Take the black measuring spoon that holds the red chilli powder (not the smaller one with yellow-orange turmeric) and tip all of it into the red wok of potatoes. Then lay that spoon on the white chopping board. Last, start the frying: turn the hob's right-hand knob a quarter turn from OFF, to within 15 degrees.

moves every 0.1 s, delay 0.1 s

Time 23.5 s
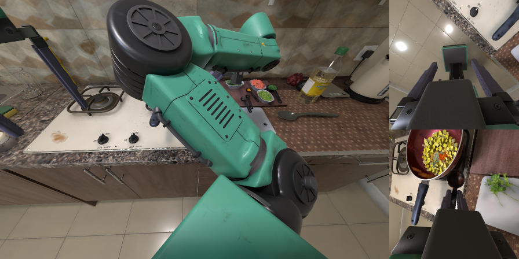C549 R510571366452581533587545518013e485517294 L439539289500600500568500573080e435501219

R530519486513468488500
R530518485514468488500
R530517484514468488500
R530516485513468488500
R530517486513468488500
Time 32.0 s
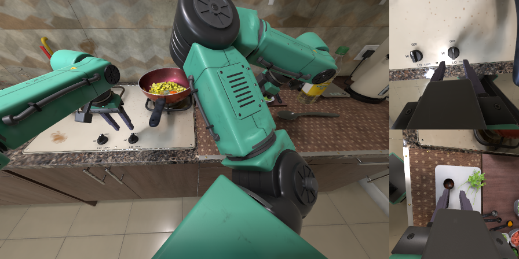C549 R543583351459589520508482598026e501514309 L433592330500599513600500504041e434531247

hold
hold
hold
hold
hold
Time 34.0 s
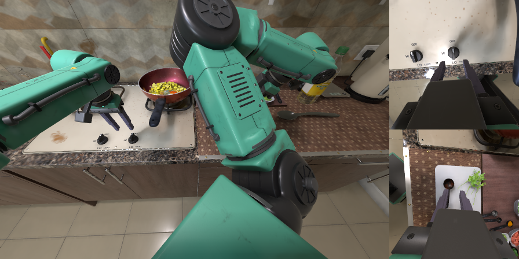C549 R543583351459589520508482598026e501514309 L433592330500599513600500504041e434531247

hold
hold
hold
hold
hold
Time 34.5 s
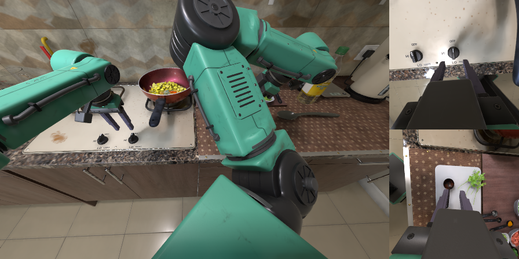C549 R543583351459589520508482598026e501514309 L433592330500599513600500504041e434531247

hold
hold
hold
hold
hold
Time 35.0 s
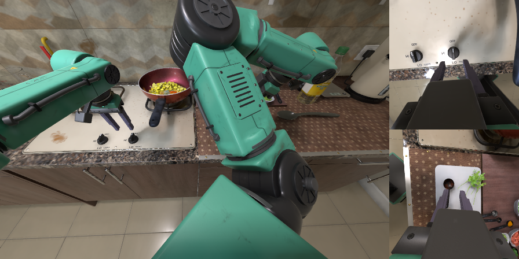C549 R543583351459589520508482598026e501514309 L433592330500599513600500504041e434531247

hold
hold
hold
hold
hold
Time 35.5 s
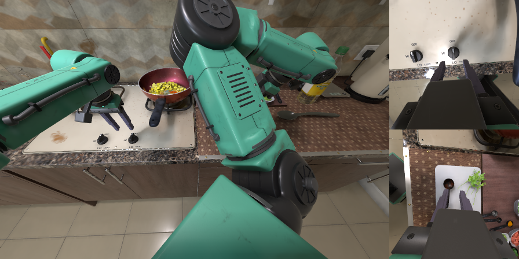C549 R543583351459589520508482598026e501514309 L433592330500599513600500504041e434531247

hold
hold
hold
hold
hold
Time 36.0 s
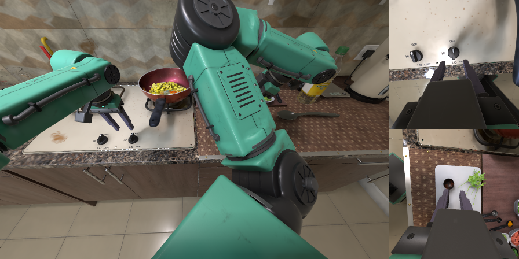C549 R543583351459589520508482598026e501514309 L433592330500599513600500504041e434531247

hold
hold
hold
hold
hold
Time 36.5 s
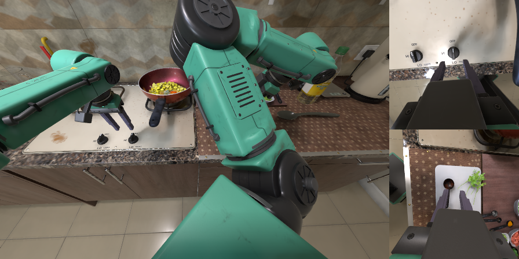C549 R543583351459589520508482598026e501514309 L433592330500599513600500504041e434531247

hold
hold
hold
hold
hold
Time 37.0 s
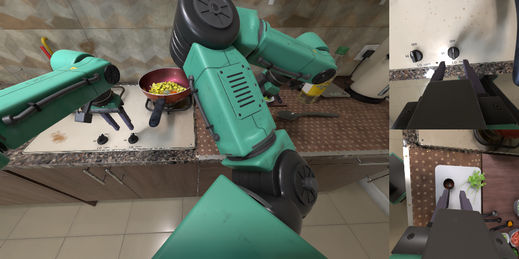C549 R543583351459589520508482598026e501514309 L433592330500599513600500504041e434531247

hold
hold
hold
hold
hold
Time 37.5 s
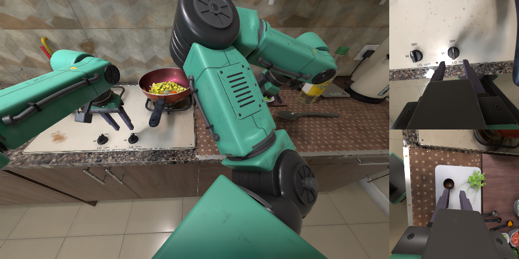C549 R543583351459589520508482598026e501514309 L433592330500599513600500504041e434531247

hold
hold
hold
hold
hold
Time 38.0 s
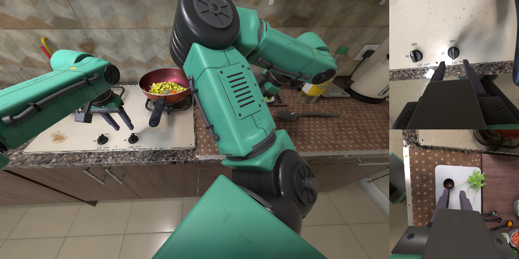C549 R543583351459589520508482598026e501514309 L433592330500599513600500504041e434531247

hold
hold
hold
hold
hold
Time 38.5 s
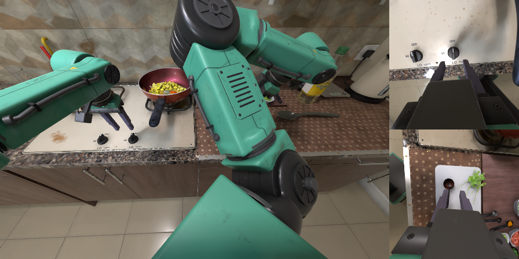C549 R543583351459589520508482598026e501514309 L433592330500599513600500504041e434531247

hold
hold
hold
hold
hold
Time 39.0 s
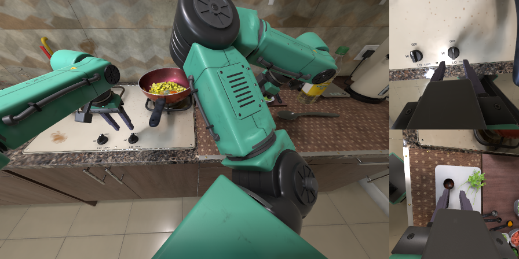C549 R543583351459589520508482598026e501514309 L433592330500599513600500504041e434531247

hold
hold
hold
hold
hold
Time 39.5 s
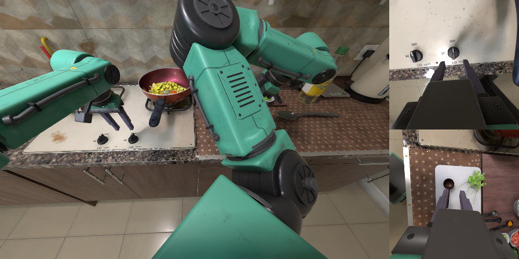C549 R543583351459589520508482598026e501514309 L433592330500599513600500504041e434531247

hold
hold
hold
hold
L499511500499500500496
